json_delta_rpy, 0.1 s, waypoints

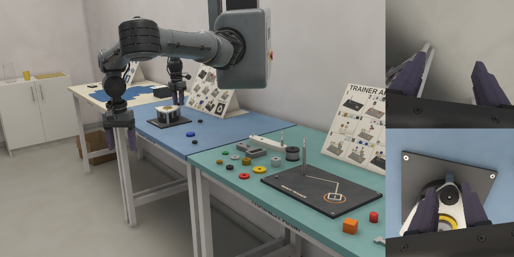R 450 -557 98, 0 0 -100, -92 39 0, 35. L 380 340 172, 0 0 -100, 100 -1 0, 67. Base. Camera -188 1470 601, 26 -92 -30, -97 -25 -7

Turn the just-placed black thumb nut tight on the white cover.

{"right": {"position": {"x": -0.5, "y": -0.3, "z": 0.4}, "rotation": {"roll": 0.0, "pitch": 0.1, "yaw": 54.0}}, "left": {"position": {"x": -0.3, "y": 0.0, "z": 0.0}, "rotation": {"roll": -0.3, "pitch": 0.1, "yaw": 0.4}}, "base": {"forward": 0.0, "left": -0.1, "turn_left": 0.0}}
